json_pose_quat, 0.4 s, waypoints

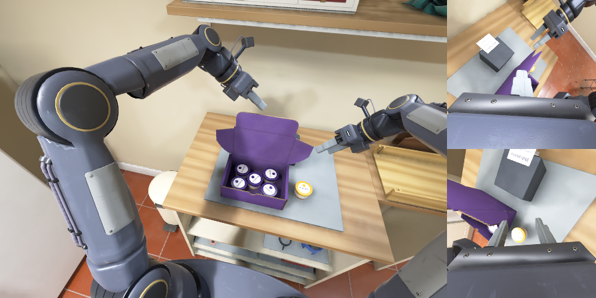R 547 -204 168, 10 52 -85, 49 -77 -42, 53. L 537 27 310, 12 -70 -71, -80 -49 35, 0. Base. Camera 49 18 662, 64 16 -75, 24 -97 0
{"right": {"position": [0.547, -0.204, 0.168], "rotation": [0.251, -0.933, -0.230, -0.114], "gripper": 0.053}, "left": {"position": [0.537, 0.027, 0.310], "rotation": [0.314, 0.836, -0.394, 0.218], "gripper": 0.000}, "base": [0.000, 0.000, 0.000]}

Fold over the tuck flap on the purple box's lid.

{"left": {"position": [0.511, 0.027, 0.298], "rotation": [0.304, 0.825, -0.417, 0.230]}}
